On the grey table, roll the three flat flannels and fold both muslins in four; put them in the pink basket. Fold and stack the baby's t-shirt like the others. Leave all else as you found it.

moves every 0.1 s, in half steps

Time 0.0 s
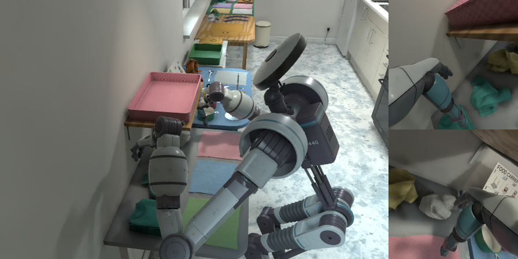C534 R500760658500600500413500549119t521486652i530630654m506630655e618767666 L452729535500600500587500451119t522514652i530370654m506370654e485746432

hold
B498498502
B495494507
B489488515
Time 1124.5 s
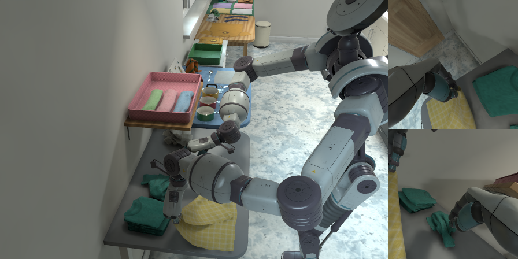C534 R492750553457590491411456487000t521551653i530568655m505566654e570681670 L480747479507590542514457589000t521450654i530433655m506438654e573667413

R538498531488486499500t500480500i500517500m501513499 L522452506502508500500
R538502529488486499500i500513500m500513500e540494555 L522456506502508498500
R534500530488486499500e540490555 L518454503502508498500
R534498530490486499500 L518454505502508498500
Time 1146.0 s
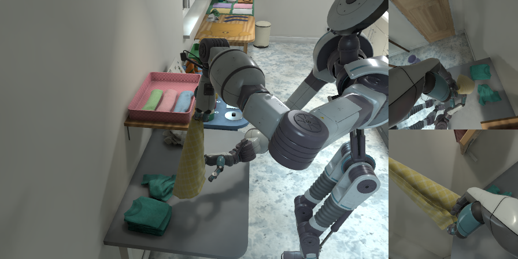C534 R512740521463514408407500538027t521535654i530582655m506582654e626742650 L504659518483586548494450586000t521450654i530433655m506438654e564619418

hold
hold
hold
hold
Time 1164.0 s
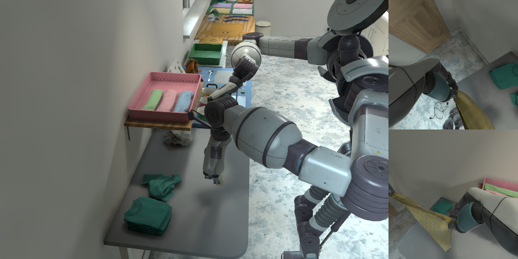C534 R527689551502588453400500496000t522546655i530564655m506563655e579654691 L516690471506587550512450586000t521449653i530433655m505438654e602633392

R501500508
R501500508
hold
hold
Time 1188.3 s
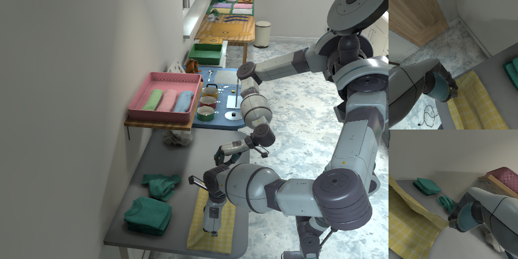C534 R532756553462593500407462495000t520550654i530563655m506560654e575690668 L516759472505587549509450586000t521449653i530433655m506438654e590648397

R516510497500500498500 L516510499
hold
R500500500
hold
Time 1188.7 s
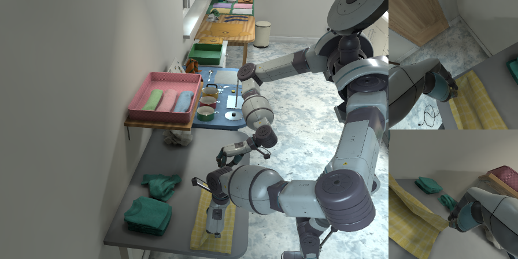C534 R534757553463593500407463495000t520550654i530563655m506560654e575691668 L518760472505587549509450586000t521449653i530433655m506438654e591649397

hold
hold
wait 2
R508506495 L508506495
R515514491 L517510491
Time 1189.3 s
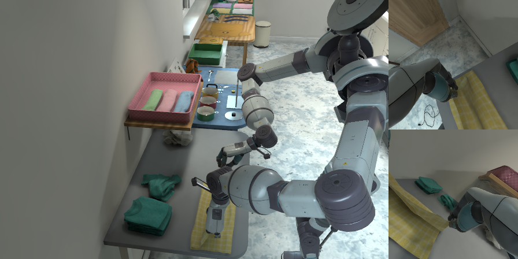C534 R534757553463593500407463495000t520550654i530563655m506560654e575692668 L518760472505587549509450586000t521449653i530433655m506438654e592649397

R521518489 L523514486
R521516491 L521514487
R521518491e501514488 L521514489
R519520491e499514486 L523514490
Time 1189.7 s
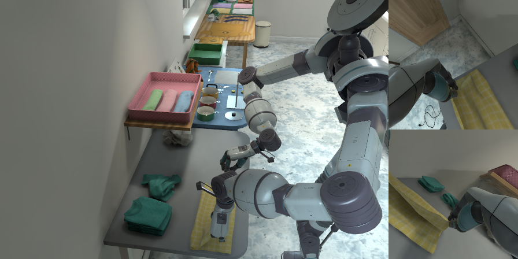C534 R539761551463593500407463495000t520550654i530563655m506560654e576696666 L523763469505587549509450586000t521449653i530433655m506438654e595649395

R517518491e501514486 L521514491
R519518491e505516488 L519516489
R519516491e505516490 L517516489
R520520493e505516490 L517516491
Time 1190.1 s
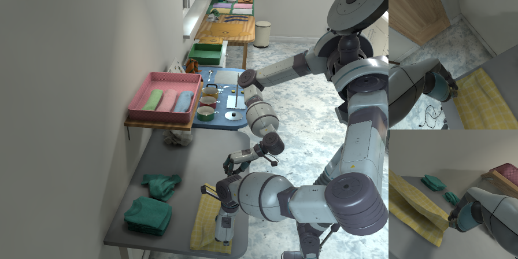C534 R542764549463593500407463495000t520550654i530563655m506560654e577698663 L527766467505587550509450586000t521449653i530433655m506438654e598649394

R518522493 L518518493
R516520495 L516516493
R516520495 L516516493
R518520495 L514516493
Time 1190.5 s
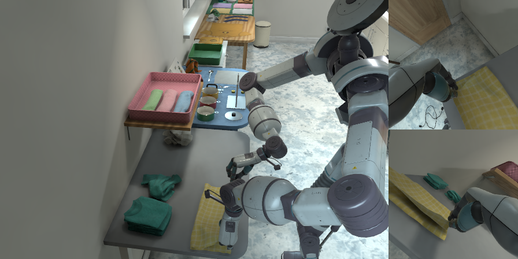C534 R546768548463593500407463495000t520550654i530563655m506560654e578702662 L530770466505587550509450586000t521449653i530433655m506438654e599649393

R518518493 L516516493
R516518493 L516516493
Re499504492 L510510495
R504506500
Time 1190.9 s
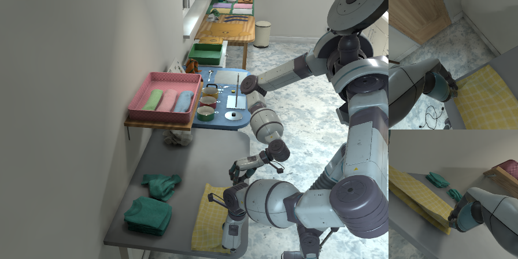C534 R549772546463593500407463495000t520550654i530563655m506560654e579705660 L533773465505587550509450586000t521449653i530433655m506438654e600650393

hold
hold
hold
L500500500
L500500500496502500500
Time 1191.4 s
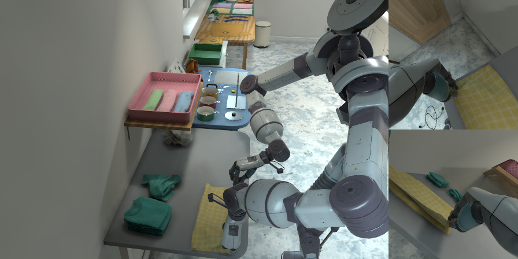C534 R549772547463593500407463495000t520550654i530563655m506560654e579704660 L533773465505587550509450586000t521449653i530433655m506438654e600650393

R500500498 L500500502486502501500
R502502498500500502500 L502498504478500502500
L500498504472500504500
R502502500500500502500 L500500504470502504500e457510521
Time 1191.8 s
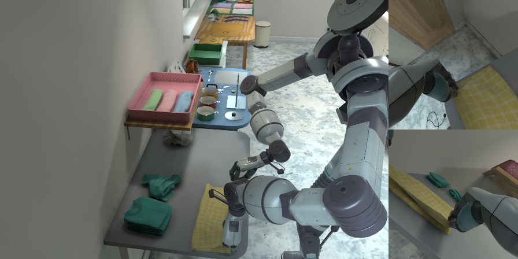C534 R549772546462593500407463495000t520550654i530563655m506560654e579705659 L533773464504592538510462592000t521449653i530433655m506438654e596651395

R502500498500500502500 L500500504472502504500
R502502498500500502500 L500500504472500502500
R502500498500500504500 L502500502470500502500i499516494
R502502498 L502500504470500504500
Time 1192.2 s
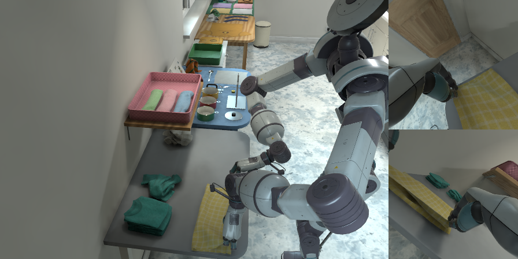C534 R549772546461592500408461495000t520550654i530563655m506560654e579706659 L533773464502598519511481598000t521449653i530433655m506438654e588654400

R502502498502500502500 L500500504470502504500
R500502500 L500500504470502504500
R502502500500500502500 L502502504470500502500e450518537
R502502500 L502504502470500502500
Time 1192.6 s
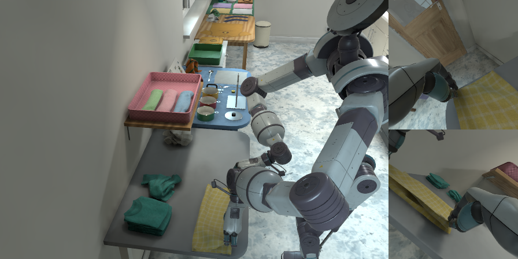C534 R550773545460592500409460495000t520550654i530563655m506560654e579707658 L534773464499600499512501599000t521449654i530434655m506439654e579658406

R502500500500500502500 L500502502470500504500
R502502500500500502500 L502504502470500504500
R502502500500500504500 L502502504470502502500
R502502500 L502502502470502502500
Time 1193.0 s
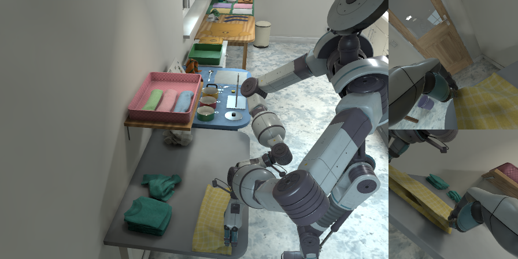C534 R550773545458591500409458495000t520550654i530563655m506560654e580707657 L534773464497598479513521597000t521449654i530434655m506439654e570663414

R502502500502500502500 L502504502470500502500e459524545
R500502500502500502500 L502504500474500504500
R500502502 L500502500
L500502496494500500500
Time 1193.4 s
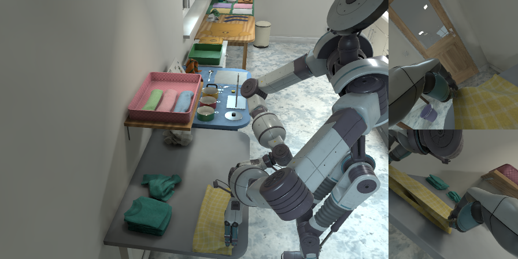C534 R550773544457590501410457495000t520550654i530563655m506560654e580708656 L534773464495593464513537592000t521450654i530434655m506439654e564668422

hold
hold
hold
hold
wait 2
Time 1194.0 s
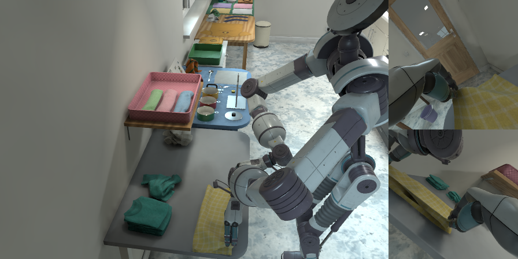C534 R550773544457590501410457495000t520550654i530563655m506560654e580708656 L534773464495593463513537592000t521450654i530434655m506439654e564668422

hold
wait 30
R502506504500500502500 L502506500502502500500
R506512506500500504500 L504512502504502500500
R508516505502500506500e502506496 L506516502506502498500
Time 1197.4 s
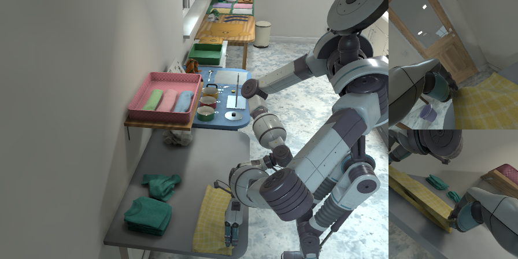C534 R551775545455589501411455495000t520550654i530563655m506560654e581708657 L534774464495594465514535592000t521450654i530434655m506439654e564668422

R508516505503500508500e502506494 L506516502506502498500
R506514506501500508500e504506496 L506514502506504500500
R509516507500500506500 L506514504506504500500
R507512510502500506500 L506512506
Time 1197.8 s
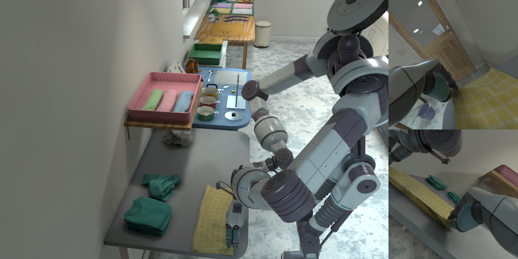C534 R552777546451587501413451494000t520550654i530563655m506560654e581710656 L536777465495595469516532593000t521449654i530434655m506439654e565669421

R507512510502500506500 L507510508
R507510510 L505510510
R509512511500500504500 L505508512
R509510511500500506500 L507508512
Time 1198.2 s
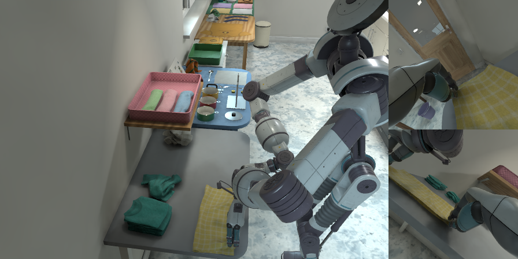C534 R553779548448585502415448494000t520550654i530563655m506560654e583711656 L537779468495595469516532593000t521449654i530434655m506439654e565670422

R509510511e521516509 L507506512
Re519514509 L504504506
hold
R498500502500500502500
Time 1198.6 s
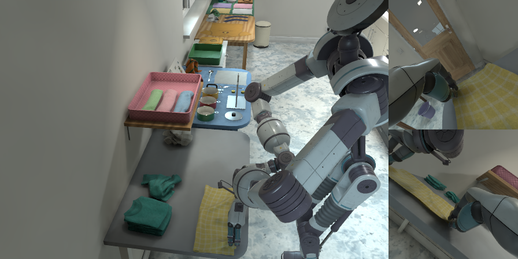C534 R554780549446584502416447494000t520549654i530563655m506560654e585713657 L538779469495595469516531593000t521449654i530434655m506439654e564672423

hold
hold
hold
R500498500t502507498i499494498m500501500 Lt503478491i499514494
R500496500t501500499i499501500m500507501 L500498500t502489495i500505497m500497499
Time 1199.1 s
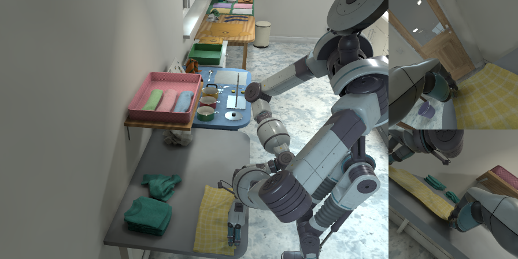C534 R554780549446584502416446494000t520549654i530563655m506561654e586713657 L538780469495595469516531594000t521449653i529434655m506439654e564671423

R500496500t501490500i500512500m500515501 L500496498t501507499i500490500m500487500
R500496502t501486499i500514499m500519500 L500496498t500517500i500483501m500485500
R500496500t501487500i500518500m500514500 L500496500t500519501i500485500m500484501
R500496500i500511500 Lt500512500i500493499m500489501
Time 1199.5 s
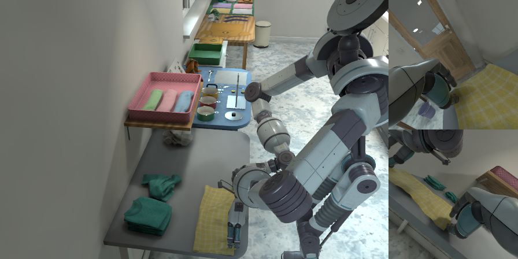C534 R554779549446584502416446494025t521535653i530580655m506581654e586713658 L538779469495595469516531593026t521465653i530418655m506421654e564671423

R500496500t500497500 L498496500t500503500i500499499m500494501
R500496500m500501500 L500496500
R500496500 L500496500e498492500
R500496500 Le496492500
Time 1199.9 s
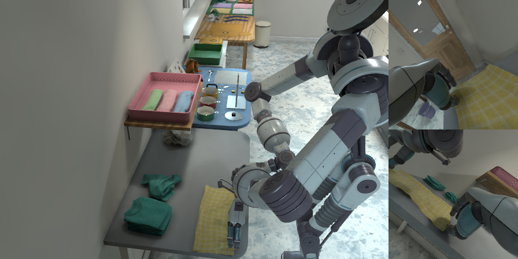C534 R554778549446584502416446494028t521534653i530582655m506582654e586713658 L538778468495595469516531594028t521466653i530418654m506417654e564671423

L500498500
hold
hold
hold
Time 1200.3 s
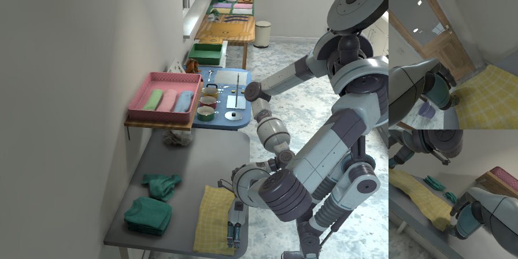C534 R554778549446584502416446494028t521534653i530582655m506582654e586713658 L538778468495595469516531594028t521466653i530418654m506417654e564670423

R508496503t500498500i500502500m500502500 L502492500t500502500i500498500m500498500
R515492507t500495500i500505500m500505500 L502482500t500505500i500495500m500495500
R519488511t500494500i500505500m500506500 L502476500t500506500i500494500m500495500
R519488511t500496500i500504500m500504500e519508515 L504478500
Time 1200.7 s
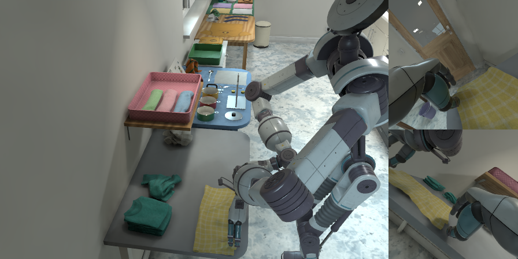C534 R557776550446584502416446494038t521529653i530587655m506588654e586713659 L538774468495595469516531594038t521471653i530412654m506413654e565669422

R515488511e525512518 L502478502
R509488511502500498500e526508522 L502478506502500500500m500499500
R501482514504492496500t500496500i500504500m500504500e506484530 L503476510508504499500t500504500i500496500m500495500
R493478515507484491500t500495500i500505500m500505500 L503476512514508499500t500505500i500495500m500495500
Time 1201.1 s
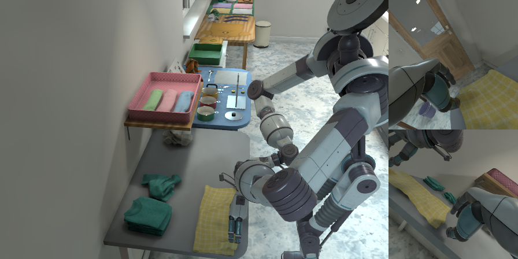C534 R558773553448585502415448490044t521526653i530591655m506591654e590713664 L539770470494596473518528594045t521474653i530409654m506409654e566666420

R485480517509478487500 L503476516518512497500
R481478517509478485500 L501476520518512497500
R481476519509478487500 L501476520518512497500
R481476519509478487500e477430540 L503478520520512499500
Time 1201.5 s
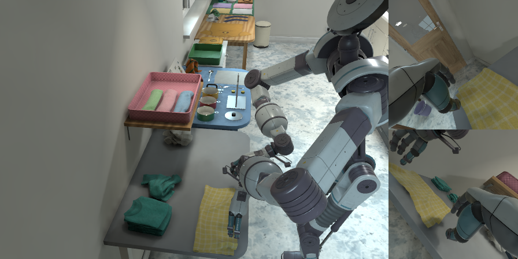C534 R555769556455589501414457473049t521523653i530593655m506593654e586702673 L539765474495599485527516595050t521477653i530407654m506407655e570661414

R479476519509478487500 L501476520520510499500
R477476518509478485500 L501476518520510499500
R481478517509478485500 L501478520520512497500e524474474
R479476519509478485500 L503478518520512497500e526472474
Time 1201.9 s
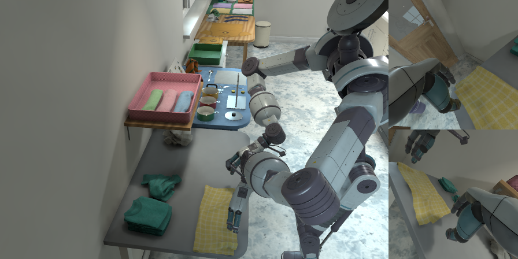C534 R551765560463593501416467457050t521523653i530593655m506593654e582687680 L540761479496600499534502594050t521477653i530407654m506407655e575657408

R481478519511478485500 L501476520518512499500
R477476518511478487500 L501474520518510499500
R479478517509480487500e481420519 L501476520520512499500
R479478515507480487500 L503480518520510497500
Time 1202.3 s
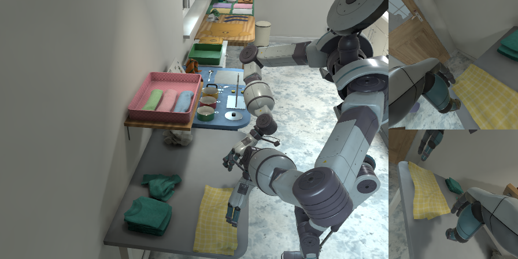C534 R548761564471596503421478443050t521523653i530593655m506593654e579672685 L540756484497599513542490590050t521477653i530407654m506407655e581652404

R487484511505488490500 L501486510512506499500
hold
hold
R498498500500500500500
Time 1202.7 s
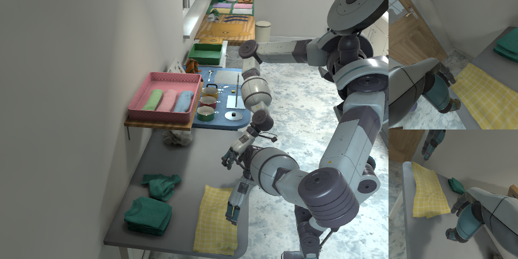C534 R547759565475597504422482440050t521523653i530593655m506593654e577666686 L540754485498599516543487589050t521477653i530406654m506407655e584651402

R496500498500498500500t500502500i500497500m500498500 L500500502500502500500t500497500i500501500m500502500
R483504491502490496500t501504500m500499500 L505502510498510500500t500495500i500504500m500505500
R467508486502482494500t501508499i500495499m500498499 L507502520496516502500
R457508481503476492500t500501500i500499500m500499500 L508502524496520504500t500501500i500500501m501500500
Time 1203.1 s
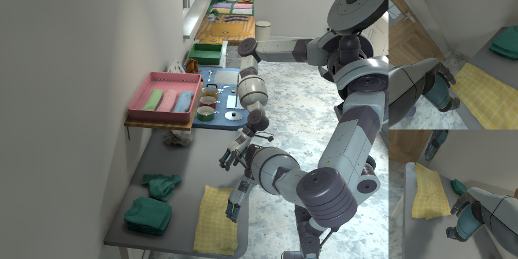C534 R543760563477597503427485433041t522529653i530589654m506591654e575663685 L541755487498599514550489586042t521473653i530410654m506411654e583651403

R455510481503476490500t500498500i500501500e464448474 L508504526496522504500t500497500i500501500m500501500
R455508481503476490500e462442469 L508504524496522502500t500499500
R455508481501476490500e461444465 L510504523496522502500t500498500i500503500
R457508481501476490500 L510502523496522504500t500501500
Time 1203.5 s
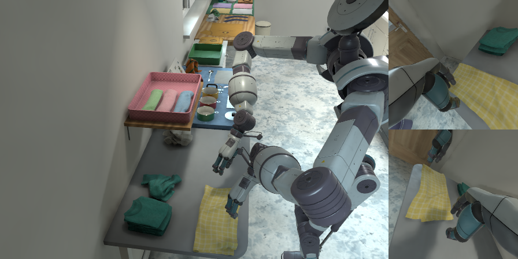C534 R534763559483599502439491421045t521526653i530591655m506591654e568652679 L543755492498599512563492577040t521472653i530411655m506412654e580653404

R459510481503476490500 L510504525494522504500
R459506481503476490500 L506502528494520504500
R463506481501476490500 L506504530496520504500t500499500i500503500m500502500e477504518
R471508482501482492500 L506508534496520502500i500502500m500501500
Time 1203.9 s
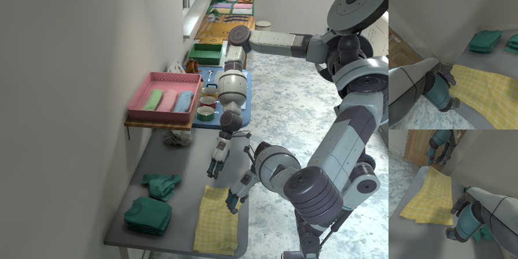C534 R526764555489599501453496412045t522526653i530591655m506591654e559641668 L544756498496600509574497567038t521472653i530413655m506413654e576655407

R479510483502490496500 L505508540496518502500t501494499i500504499m500502499
R487512483500494496500 L503510544496516504500t500498500i500501500m500502500
R491512483500494496500 L501512546498514504500t500498500i500503500m500501500
R491510483500494498500 L501512546496514504500t500493499i500505499m500502500e461516539
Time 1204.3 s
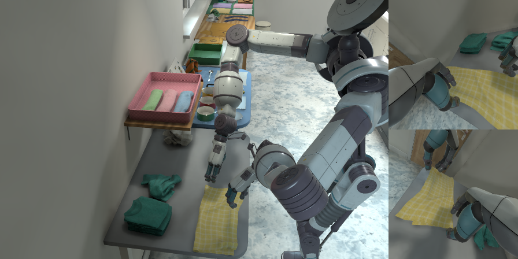C534 R523767552492600501458498409045t522526653i530591655m506591654e555637660 L545758506495600506581500559033t522469653i530417655m506415654e570658414

R493512480500492498500 L501512546496514504500t500499500i500500499m500501500e459514541
R493512480500492498500 L501512548496516502500t500502500i500497500m500500501e463516541
R493512480502494496500 L503514546496516502500t500504501m500499500e467520538
R491510483502494498500 L501512546496516504500e467518540
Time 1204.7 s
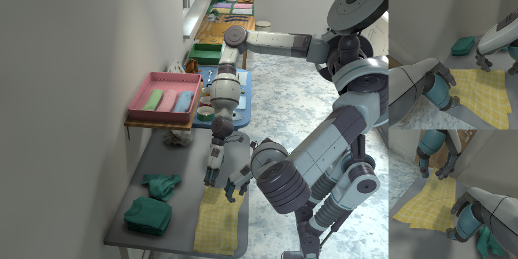C534 R522769548494600501462499408045t522526653i530591655m506591654e552636653 L545761516493600504587504549033t521469653i530415654m506415654e562662422

R493512482500492498500 L501514546498516504500e467518542
R493512480500492498500 L501512548498516504500e469518542
R493512482500494496500 L503512546496514502500e471518542
R491510483500494496500 L501512546496514502500e473516544
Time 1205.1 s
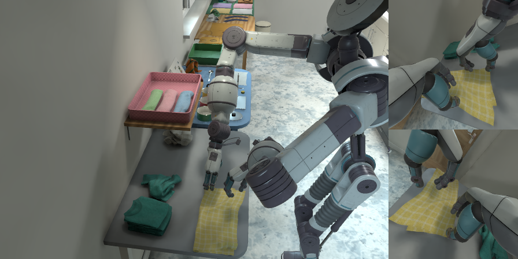C534 R520772544496600501467499406045t522526653i530591655m506591654e549635645 L545763525491600502591507540034t521469653i530415654m506415654e555665431

R493510486500494496500 L499516546496514504500e473516546
R497512488 L499520546496512504500e471522550
R497510492 L497520546496506504500e472526554
R500512496 L495522546496504502500
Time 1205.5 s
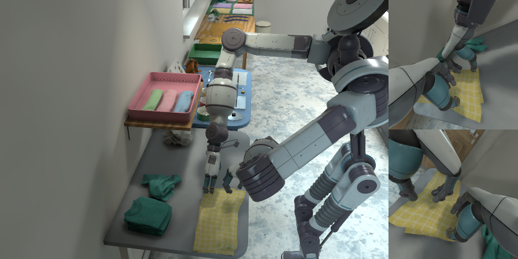C534 R520774542497600501469500405045t522526653i530591655m506591654e547634640 L545767534489599500594511533034t521469653i530415654m506415654e549670441

R498506498 L493522547496504504500
R500510500 L495526544494504504500
R502510498 L495526544e478528562
R500508498 L493524547496502502500e480522562
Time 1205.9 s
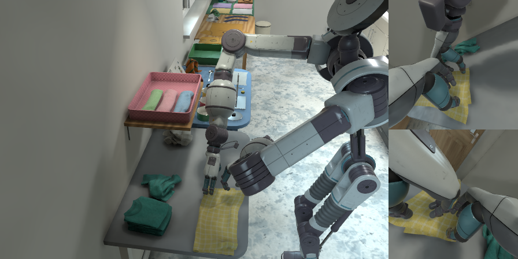C534 R520776542497600501469500405045t522526653i530591655m506591654e547636640 L543772543486599497594514531034t521469653i530415654m506415654e545676453

R500508498 L493522543494504502500
L496514528
hold
hold
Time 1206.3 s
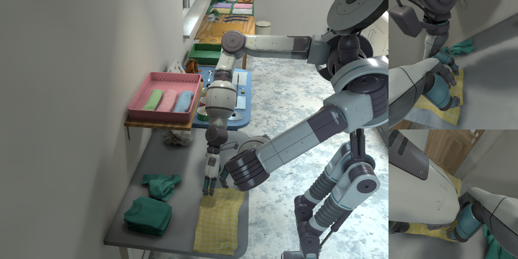C534 R520777541497600501469500405045t522526653i530591655m506591654e547637640 L542775548485599495595515529034t521469653i530415654m506415654e543679460

hold
hold
hold
R498506500 L496508500
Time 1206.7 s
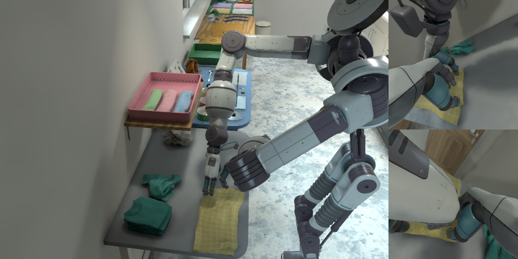C534 R520777541497600501469500405045t522526653i530591655m506591654e547637640 L542775548485599495595515529034t521469653i530415654m506415654e543679460

R496510500498500500500 L494516500
R496514500 L492520501
R494514502498500500500 L492518501500500502500
R494514500496500498500 L492516501
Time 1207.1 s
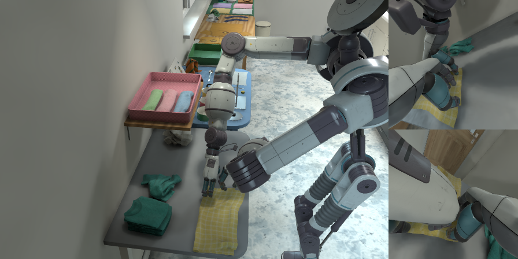C534 R519779541497600499469499405045t522526653i530591655m506591654e547640640 L541778548485599495594516529034t521469653i530415654m506415654e544680461

R494514500 L494518498e498504504
R496512500 L494514498
R498508500 L498510500
R500506500 L500506500
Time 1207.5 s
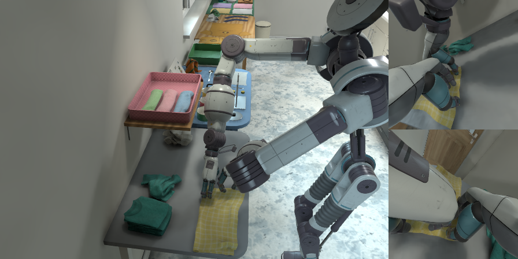C534 R518781541498600498469498405045t522526653i530591655m506591654e547643640 L540781548485599495594516529034t521469653i530415654m506415654e544681461

R500506500 L500506500
R500508500 L500506500
R498508500 L500508500
hold
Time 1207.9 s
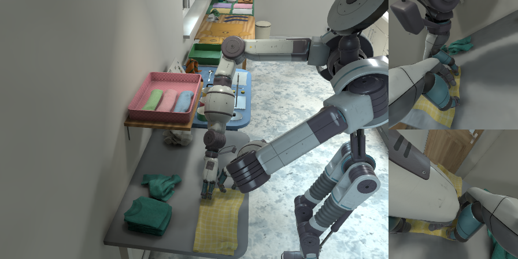C534 R518783541498600498469498405045t522526653i530591655m506591654e547644640 L540781548485599495594516529033t521469653i530415654m506415654e544681461

hold
hold
R494500500
R490500501
R486500503 Lt501502500
